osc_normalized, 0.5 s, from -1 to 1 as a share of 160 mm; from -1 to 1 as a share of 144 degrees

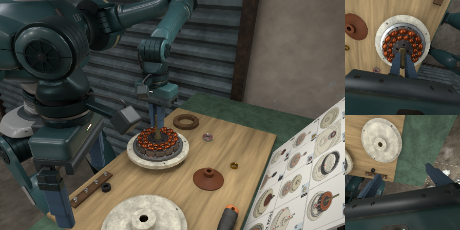R 503 -294 1039, -1 -1 -100, 43 -90 0, 110. L 412 40 949, 1 1 -100, -100 -1 -1, 12. Base. Camera 760 -464 1318, -44 75 -49, 86 51 0

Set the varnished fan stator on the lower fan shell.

[0.000, 0.000, 0.000, 0.000, 0.000, 0.000, -1.00, -0.001, 0.002, -0.115, 0.000, 0.000, 0.000, 1.00, 0.000, 0.000, 0.000]
